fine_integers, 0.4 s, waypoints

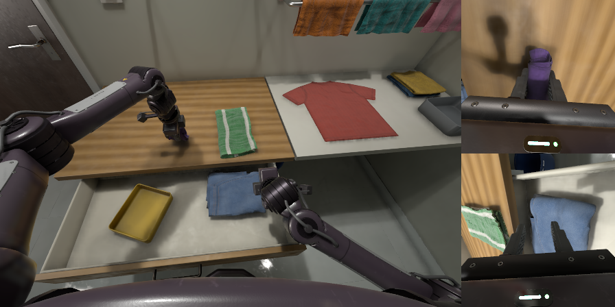R 441 -110 824, 60 0 -80, -80 -11 -60, 41. L 659 213 828, 25 2 -97, 96 9 25, 27. Base. Head 0 52. Camera 131 0 1384, 61 0 -79, 0 -100 0
44131,-11034,82420,-19625,17632,-6546,4114,65864,21334,82788,19885,21884,2725,2747,0,0,0,16,9070

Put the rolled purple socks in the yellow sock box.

44093,-10964,82447,-19624,17627,-6566,4115,62440,22854,86583,19712,20110,4239,2732,-7,-2,1,17,9054
